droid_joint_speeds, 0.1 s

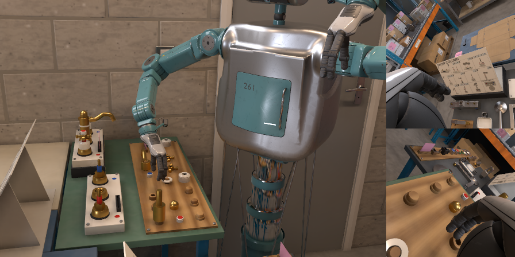R joints 4 67 -36 114 76 -39 -40, 322 -274 62, 2 -1 -100, 45 89 0, 63, tips 15 8 125, 21 85 125, 4 85 125. L joints 101 65 -49 116 86 -108 46, 401 318 530, 0 0 -100, -100 0 0, 96, tips 15 12 123, 21 -106 124, 4 -106 125. Torso joints 405. Base. Camera 1289 598 696, -75 -56 -34, -61 79 3

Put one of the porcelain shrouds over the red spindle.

[-0.46, 0.27, -0.19, 0.48, -0.09, 0.29, -0.38, 0.35, 0.000, 0.000, 0.000, 0.000, 0.000, 0.000, 0.000, 0.000, 0.000, 0.00, 0.00, 0.00, 0.00, 0.00, 0.00, 0.00, 0.00, 0.000, 0.000, 0.000, 0.000, 0.000, 0.000, 0.000, 0.000, 0.000, 0.000, 0.000, 0.000, 0.00]
